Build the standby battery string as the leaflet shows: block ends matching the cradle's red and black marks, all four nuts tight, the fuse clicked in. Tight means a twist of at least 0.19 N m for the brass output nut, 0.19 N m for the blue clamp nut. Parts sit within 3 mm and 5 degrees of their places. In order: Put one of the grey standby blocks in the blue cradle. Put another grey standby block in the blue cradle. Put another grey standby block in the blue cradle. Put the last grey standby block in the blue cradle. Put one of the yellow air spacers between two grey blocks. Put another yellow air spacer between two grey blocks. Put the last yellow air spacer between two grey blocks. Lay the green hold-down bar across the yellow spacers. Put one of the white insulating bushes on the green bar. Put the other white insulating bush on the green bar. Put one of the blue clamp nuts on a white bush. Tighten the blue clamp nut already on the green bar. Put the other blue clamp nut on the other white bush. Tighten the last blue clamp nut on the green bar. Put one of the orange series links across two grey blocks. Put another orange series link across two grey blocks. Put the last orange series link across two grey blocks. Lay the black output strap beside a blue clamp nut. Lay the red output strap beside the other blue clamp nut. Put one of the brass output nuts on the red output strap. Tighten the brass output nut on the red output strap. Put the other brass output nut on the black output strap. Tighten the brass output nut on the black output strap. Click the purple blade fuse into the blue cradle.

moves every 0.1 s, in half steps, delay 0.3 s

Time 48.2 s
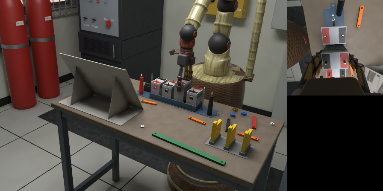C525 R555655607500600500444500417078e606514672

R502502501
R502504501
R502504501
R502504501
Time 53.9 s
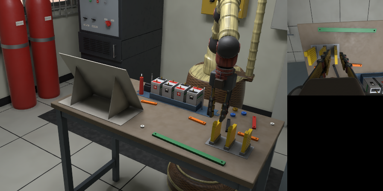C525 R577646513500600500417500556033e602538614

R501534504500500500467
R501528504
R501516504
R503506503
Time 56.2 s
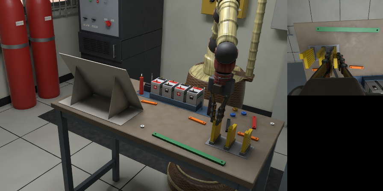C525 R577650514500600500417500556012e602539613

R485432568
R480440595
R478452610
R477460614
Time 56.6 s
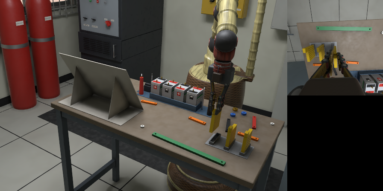C525 R575638522500600500417500556013e602530623

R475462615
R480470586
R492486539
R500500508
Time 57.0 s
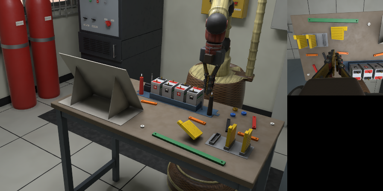C525 R570628546500600499417500556000e604519644

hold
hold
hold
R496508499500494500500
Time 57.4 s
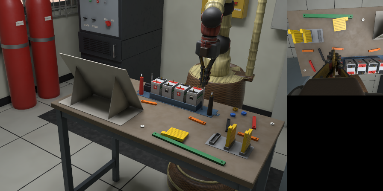C525 R568627550500600500417500556000e604517647

R485518492499484502500
R473526485497470505500
R468530480497458505500
R468534480495450505500
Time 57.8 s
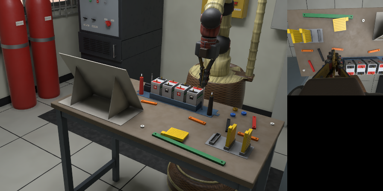C525 R567628550499600500414500551000e603518646

R468532482493444506540
R471530483493442506540
R472526483493442504540
R475526484493442504540
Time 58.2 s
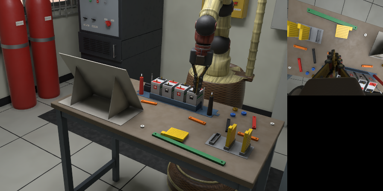C525 R559635545497600496402497518000e600521641

R473526485493442504540
R475526484492442502540
R475526484492442500540
R475528484492442500540
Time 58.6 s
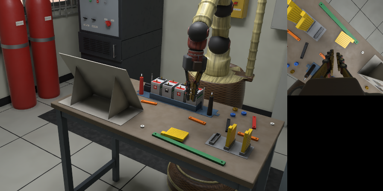C525 R552642541498599489404495474017e596524638

R472530481492442500540
R470536479491440498540
R465546478493442498540
R461560477493454498538
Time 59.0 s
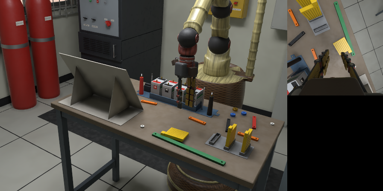C525 R546648537504599484424492436053e590528634

R461570477496466499500
R475568484496480499500
R489558491
R500538500499500502500
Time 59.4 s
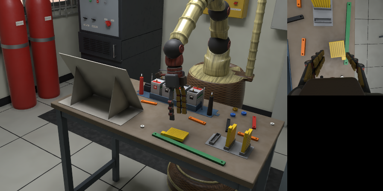C525 R537661532512598483451491413089e580538625

R503520503
R502508501
R502504501
hold
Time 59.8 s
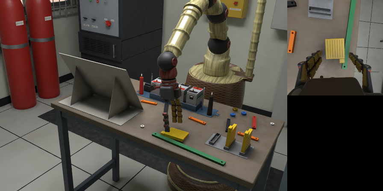C525 R535670530513598482453490412100e577543622

hold
hold
R504502501501502502500
R502506501500502506500
R502510501500502508500
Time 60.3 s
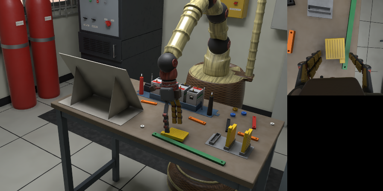C525 R535670530512598482453490412100e577543622

R504508499
R504506499
R502506499
R502508501
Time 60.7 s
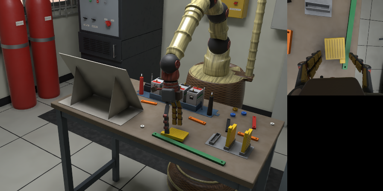C525 R535672530508598482452488413100e578543621

R504508501
R504508501
R504508499
R504508499
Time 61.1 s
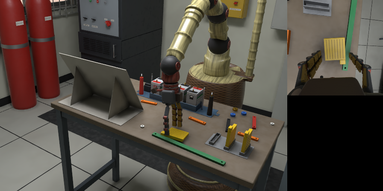C525 R535674530508598482452488413100e578544621

R504506499
R502506501
R502506501
R504508501
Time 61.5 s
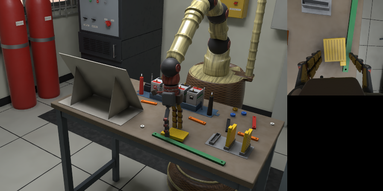C525 R535676529508598482452488413100e577545620

R504508499
R503500503
hold
R502500501
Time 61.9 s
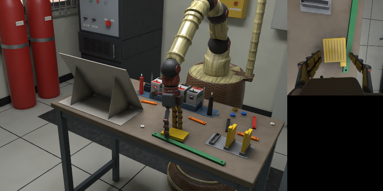C525 R535677529508598482452488413101e577546619

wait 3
R504496501
R502492501498500501462
R502492501
hold
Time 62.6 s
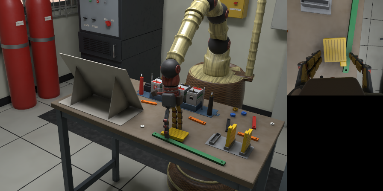C525 R535677529508598482452488413100e577546619

hold
hold
hold
hold
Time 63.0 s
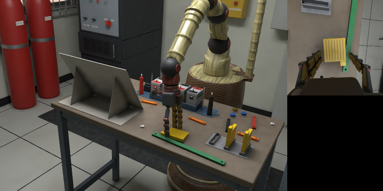C525 R535676529508598482452488413093e577545620

hold
hold
hold
hold
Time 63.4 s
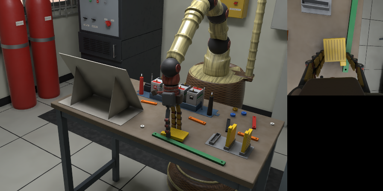C525 R535676529508598482452488413077e577545620

hold
hold
hold
hold
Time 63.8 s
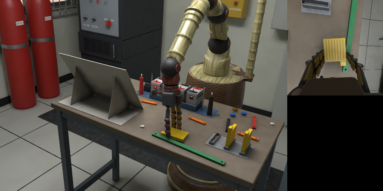C525 R535676529508598482452488413076e577545620

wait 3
R503488503
R503472503502500501500
R508450506505498509500
R513438511511496518500
R519444516520492534500
R519460518528490548500
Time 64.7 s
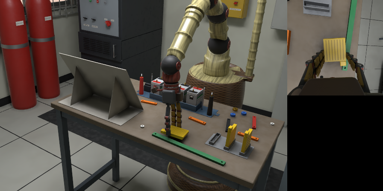C525 R535670530506598483453488412076e580542622

R517476516529490554500
R514482513528490557500
R514488513526488557500
R516488512524488560500
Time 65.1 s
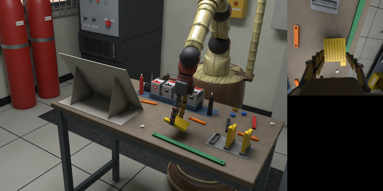C525 R539661534477597500463491408076e592537621

R516490512521488561500
R516490512519488561500
R516492512519488561500
R518492512517488562500
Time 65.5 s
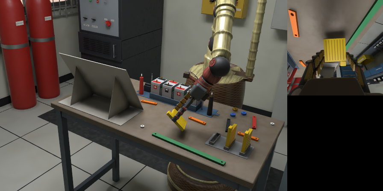C525 R541659537438578512475495403076e604541615

R521494515512488561500
R523498517511488557500
R525512516508490544500
R523528517503494528500
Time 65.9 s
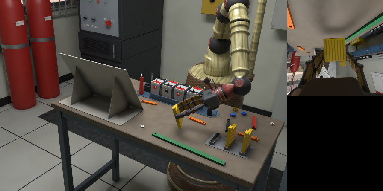C525 R544657540410542513485499401076e613550608

R513530511502498514500
R504524505
hold
hold
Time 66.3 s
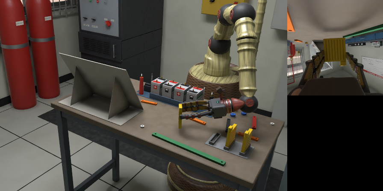C525 R548661543403520510490500401076e618561602

R503500503
hold
hold
hold
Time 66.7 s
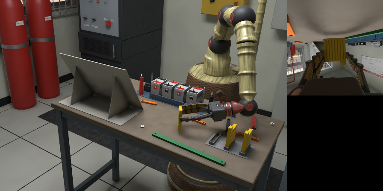C525 R548663543403520510490500401076e618562601

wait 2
R501502502500498500500
R499506502
R499508504
R501508504
R502506501
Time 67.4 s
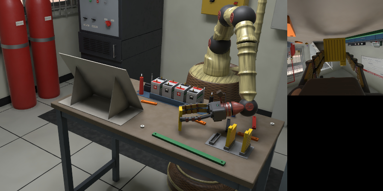C525 R548663542402520509491501400076e618562601

R502506501
R501506502
R501506504
R501506504
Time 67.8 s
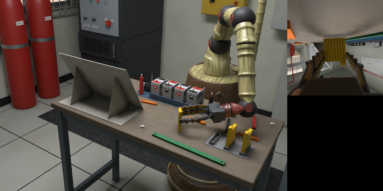C525 R548665542402520509491501400076e618563600

R502506501
R502506501
R501500504
hold
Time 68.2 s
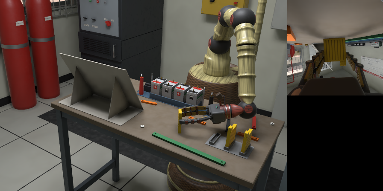C525 R548666543402520509491501400076e618564600

hold
R501500502
hold
hold
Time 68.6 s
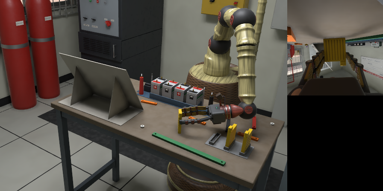C525 R548666543402520509491501400076e618564600

R501498502498500499500
hold
hold
hold
hold
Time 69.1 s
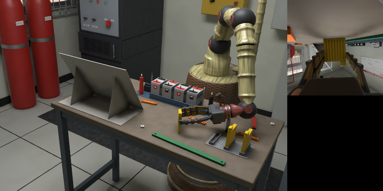C525 R548666543403521509491500400076e618564600

R502500501500500500523
hold
hold
hold
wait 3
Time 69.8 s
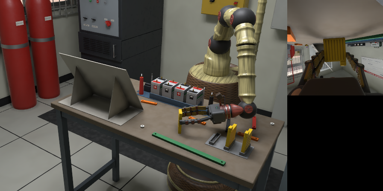C525 R548666542403521509491500400086e618564600

hold
hold
hold
hold
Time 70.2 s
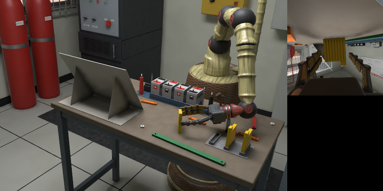C525 R548666542403521509491500400100e618564600

hold
hold
hold
hold
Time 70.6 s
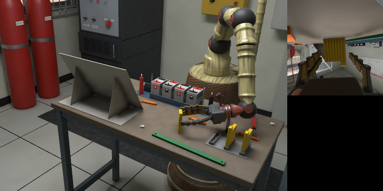C525 R548666542403521509491500400100e618564600

hold
hold
hold
R499500504
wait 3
R501490502500500492500
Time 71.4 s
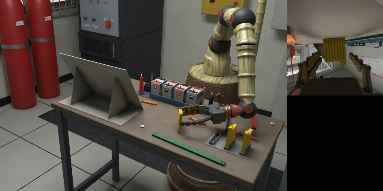C525 R548666543403521509491500400100e618564600

R501482502499500480500
R499470504496500464500
R498464507495500452500
R497462505496500447500
